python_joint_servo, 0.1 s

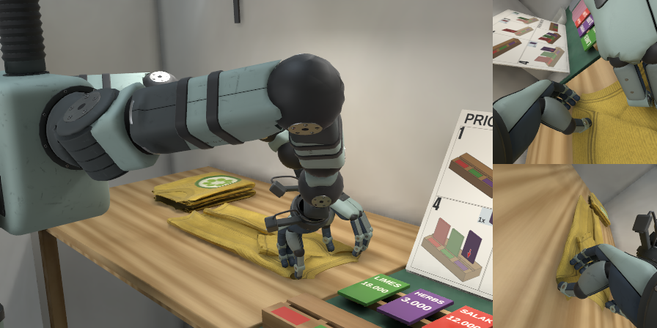R joints 124 65 30 121 22 -12 -108, 401 -218 17, 2 3 -100, 35 94 4, 38, tips 13 14 104, 18 64 105, 3 65 105, -11 65 102. L joints 92 -19 64 46 32 -16 -79, 525 -220 19, 0 -1 -100, -35 94 -1, 38, tips 12 -14 104, 18 -65 105, 3 -65 105, -10 -65 102. Torso joints 674. Base. Camera -318 -1037 465, 59 77 -23, 78 -62 -5
right.servo_j([2.172, 1.132, 0.529, 2.108, 0.389, -0.208, -1.888])
right.gripper.move(0.038)
right.move_thumb(0.013, 0.014, 0.104)
right.move_index(0.018, 0.064, 0.105)
right.move_middle(0.003, 0.065, 0.105)
right.move_ring(-0.011, 0.065, 0.102)
left.servo_j([1.612, -0.337, 1.120, 0.809, 0.560, -0.284, -1.373])
left.gripper.move(0.038)
left.move_thumb(0.012, -0.014, 0.104)
left.move_index(0.018, -0.065, 0.105)
left.move_middle(0.003, -0.065, 0.105)
left.move_ring(-0.010, -0.065, 0.102)
torso.move(0.674)
base.move(0.000, 0.000, 0.000)

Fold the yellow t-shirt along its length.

right.servo_j([2.147, 1.124, 0.528, 2.096, 0.367, -0.203, -1.898])
right.move_index(0.018, 0.065, 0.105)
left.servo_j([1.597, -0.342, 1.109, 0.793, 0.550, -0.285, -1.378])
left.move_thumb(0.013, -0.014, 0.104)
